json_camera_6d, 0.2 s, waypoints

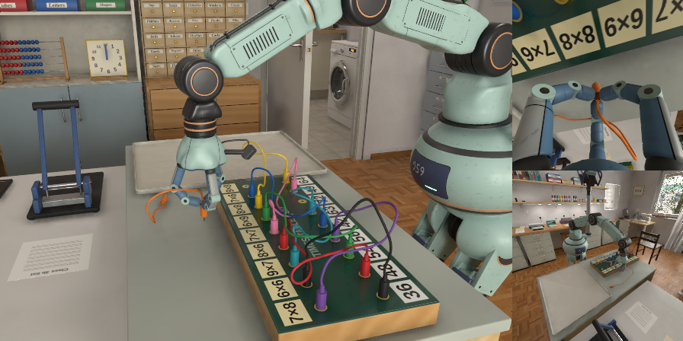R -103 71 851, -1 93 37, -51 31 -80, 9, tips 0 -13 131, 10 6 132, -12 6 131. Base. Camera 436, 0 -93 -37
{"arm": {"position": [-0.103, 0.071, 0.851], "rotation": [0.861, 0.192, -0.471, -0.509, 0.314, -0.802], "gripper": 0.009, "thumb": [0.000, -0.013, 0.131], "index": [0.010, 0.006, 0.132], "middle": [-0.012, 0.006, 0.131]}, "base": [0.000, 0.000, 0.000]}

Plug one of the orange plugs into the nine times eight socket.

{"arm": {"position": [-0.121, 0.041, 0.854], "rotation": [0.861, 0.193, -0.470, -0.508, 0.312, -0.803], "gripper": 0.000, "thumb": [0.000, -0.010, 0.129], "index": [0.006, 0.004, 0.129], "middle": [-0.008, 0.003, 0.128]}, "base": [0.000, 0.000, 0.000]}
